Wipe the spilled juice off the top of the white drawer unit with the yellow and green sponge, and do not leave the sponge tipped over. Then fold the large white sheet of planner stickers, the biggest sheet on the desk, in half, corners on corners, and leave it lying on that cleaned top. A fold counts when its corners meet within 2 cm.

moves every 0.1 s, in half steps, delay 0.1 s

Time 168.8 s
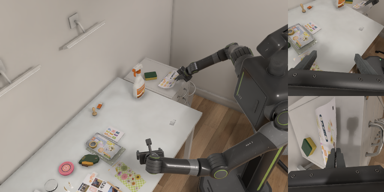C544 R556850653449579534566562457007e641761619 L499796454491564576599500512100e576772415

hold
hold
hold
R505500497
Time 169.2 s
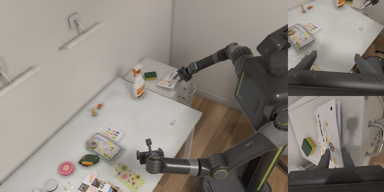C544 R556850653449579534566562457030e641761619 L499796454491564576599500512100e577772415

R513506490
R524510483
R533510478
R538508474500500500503
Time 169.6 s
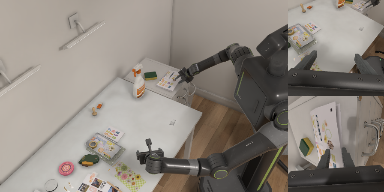C544 R560851651449579534566562457030e643762618 L499796454491564576599500512100e577772415

R544498471500498500500
R545488469500492500517
R532474477500482500500
R514460486500474500519
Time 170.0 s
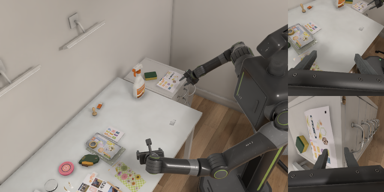C544 R569851645447579532568561460047e651759617 L499796454491564576599500512100e577772415

R506452489500468500500
R506452489499466502514
R506454489499468502500
R506456489500472500506
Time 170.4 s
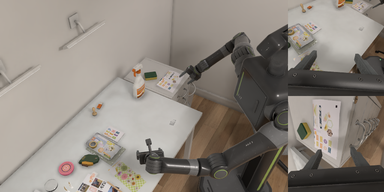C544 R570841643441579518575562477074e652746623 L499796454491564576599500512100e576772415

R505464491502478501500
R505474494502486501500
R504484495500494500500
R504492495500498500500
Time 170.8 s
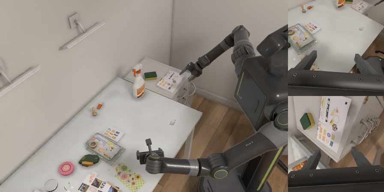C544 R570835642439579510578562488080e649736626 L499796454491564576599500512100e576772415

hold
hold
R504494498
hold
R498494506503502500497
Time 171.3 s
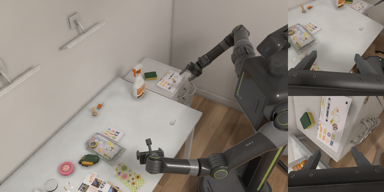C544 R570835641439579509578562489080e649735627 L499796454491564576599500512100e576772415

R485496522507506498497
R466496542512512497500
R449496564518518497500
R440494575521522493491
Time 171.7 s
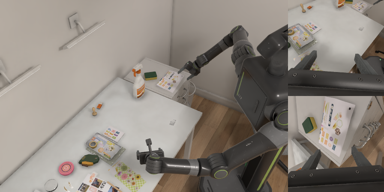C544 R566835647441579516578561488080e646737627 L499796454491564576599500512100e576772415

R438492578520526491500
R439488574517530488495
R442486563512532484500
R444486548507530482495
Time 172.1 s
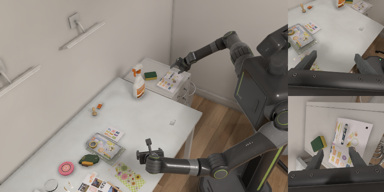C544 R552834664451579538580558481066e635746626 L499796454491564576599500512100e576772415

R448484530498528480500
R451484510491526480496
R455482489483524479500
R458482472477518481496
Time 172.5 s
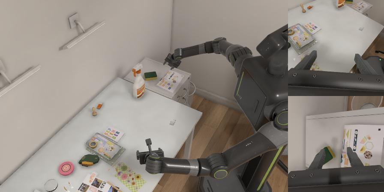C544 R540831672473585545581545464057e618755623 L499796454491564576599500512100e577772415

R460478458472514483500
R462474449470508483496
R462470442468504485500
R464468436467502487500
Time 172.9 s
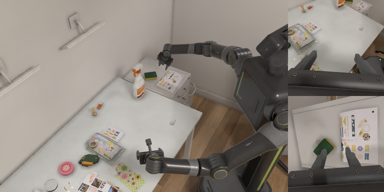C544 R530827663490595528582524448049e601757619 L499796454491564576599500512100e577772415

R466468434469498488500
R472470442473498492496
R481476457481498495500
R492484475488498496500
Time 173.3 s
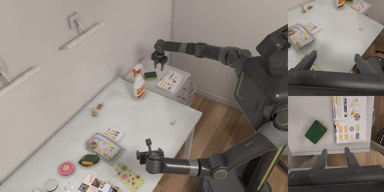C544 R522821650498600505583504445045e588755615 L499796454491564576599500512100e577772415

R499492489
hold
hold
hold
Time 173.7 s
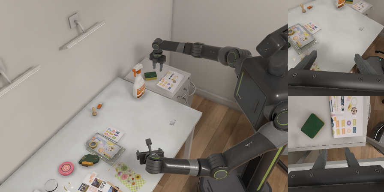C544 R520819647501600500584499445045e585755613 L499796454491564576599500512100e577773415

hold
hold
R506498499
hold
R504496498
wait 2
R504504498e494510495 L504504498e494500501
R504518498e494522495 L503518500e494514501
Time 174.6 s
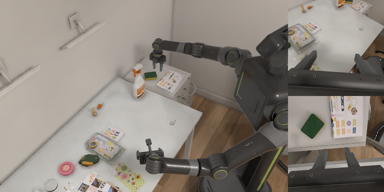C544 R520819647501600500584499445045e585755614 L499796454491564576599500512100e577773415

R502532497e494536495 L503532500e493528502
R502542497e492544494 L503542500e496534502
R502550497e489546491 L504550498e496536502
R504544498e489544491 L504546498e496534502
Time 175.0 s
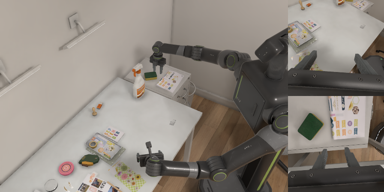C544 R520826647500600500584499445045e585761613 L499803454491564576599500512100e577779415

R502534497e492540497 L504536498e494532501
R503534500e492540497 L503536500e493532502
R504536498e491542495 L503538500e494534501
R502536497e492542497 L503538500e494534501
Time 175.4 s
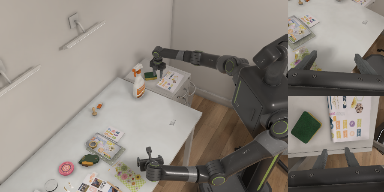C544 R520836647500600500584500445045e585771613 L499813454491564576599500512100e577788415

R502536497e492542497 L504538498e494534501
R504536498e492540497 L504536498e494534501
R504534498e492540497 L502536497e494532501
R503534500e492540497 L501536498e494532501
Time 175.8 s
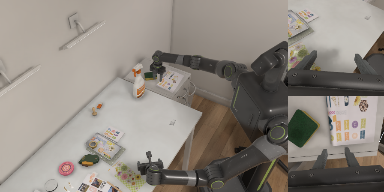C544 R520845647501600500584499445045e585780613 L499822454491564576599500511100e577797415

R501528498e494538498 L503530500e494532501
R502516497e496528499 L503516500e494524501
R504504498
hold
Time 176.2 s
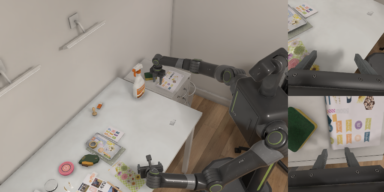C544 R520851647500600500584499445045e585787614 L499829454491564576599500512100e577805415

hold
hold
hold
R499506502500500500490
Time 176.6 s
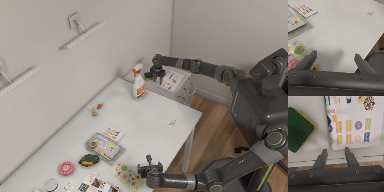C544 R520851647500600500584499445045e585787614 L499828454491564576599500512100e577805415

R496514505498502499480
R495516503497502498500
R498514503
R500508500
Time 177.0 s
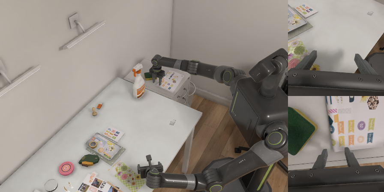C544 R519854648502600498583498444045e580787611 L499828454491564576599500512100e577805415

R502500497501500498500
R504496498
R504496498500500500500
hold
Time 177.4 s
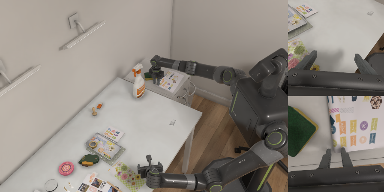C544 R519856648503600498583497445025e578787609 L499828454491564576599500512100e577805415

hold
R504498498
hold
R504500495
R504502495
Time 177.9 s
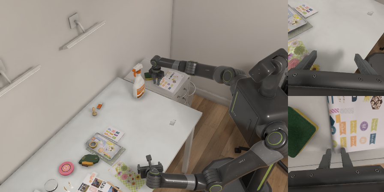C544 R519856649503600498583497444025e577787609 L499828454491564576599500512100e577805415

hold
R504500498
hold
R502498497
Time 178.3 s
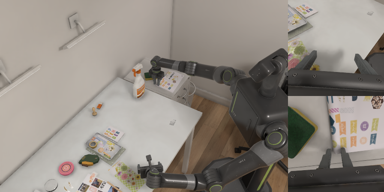C544 R519857649503600498583497444025e577787609 L499828454491564576599500512100e577805415

R502498497
hold
R504498498
hold
R504500495
hold
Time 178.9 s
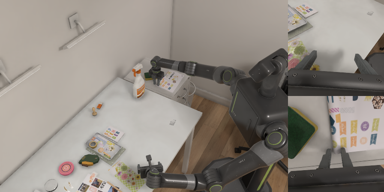C544 R519857649503600498583497445025e577787608 L499828454491564576599500512100e577805415

R504498498500500500496
R503496500
R500498500500500500493
hold
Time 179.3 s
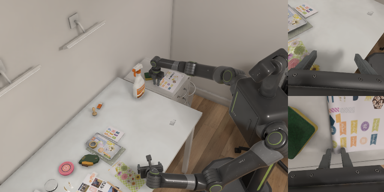C544 R519858649503600498583497445025e576787608 L499828454491564576599500512100e577805415

R500496497
R501496498502500501496
R501498498
R501500498
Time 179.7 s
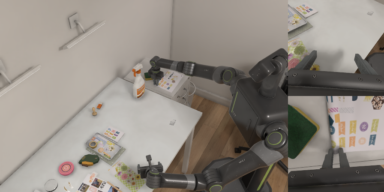C544 R518858649503600498583497445014e574786607 L499829454491564576599500512100e577805415

R501500498
R501498498
R501500498
R501500498
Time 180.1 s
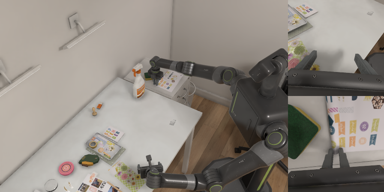C544 R517858650502600498583497445014e571785606 L499829454491564576599500512100e577805415

R501498498
R501498498500500500500
R504498495
hold
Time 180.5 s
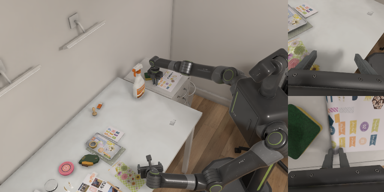C544 R516858650503600498583497445014e566782603 L499828454491564576599500512100e577805415

hold
hold
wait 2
R507494495
R507494495500500500496
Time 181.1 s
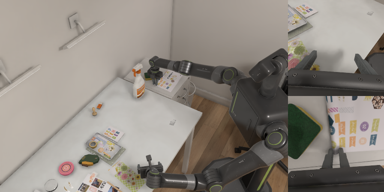C544 R516858650503600498583497445014e566781603 L499828454491564576599500512100e577805415

hold
R505494497500500500496
hold
R505496494
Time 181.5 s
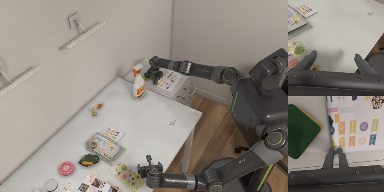C544 R516858650503600498583496445012e566781603 L499828454491564576599500512100e577805415

hold
R507496495499500502497
hold
hold
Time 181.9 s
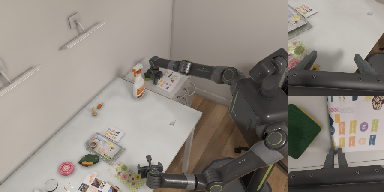C544 R516858650503600498583496445009e566781603 L499828454491564576599500512100e577805415

hold
R507498495502500501497
R507498495502500501504
R507498495500500500500
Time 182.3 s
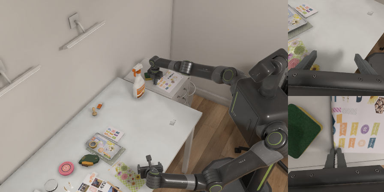C544 R516858650502600498583497445005e568783604 L499829453491564576599500512100e577805415

hold
hold
hold
hold
hold
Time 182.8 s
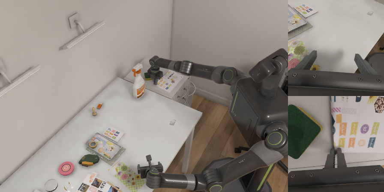C544 R516858650502600498583497445006e568782604 L499828454491564576599500512100e577805415

R505498494500500500524
hold
hold
L504498498
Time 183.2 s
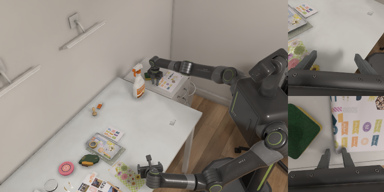C544 R516858650503600498583497445030e568783604 L499829454491564576599500512100e577805415

R505486497
R505472497
R508460496502500501513
R515458491
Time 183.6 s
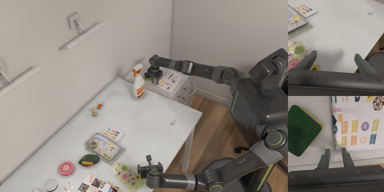C544 R516855650503600498583497445030e570783605 L499829454491564576599500512100e577805415

R521460486502500504530
R524466483502500504500
R520476488500500503500
R509488492
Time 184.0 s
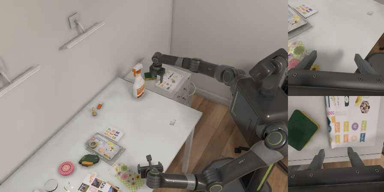C544 R520847648501600500583499445060e585785614 L499828454491564576599500512100e577805415

hold
hold
hold
R517486504
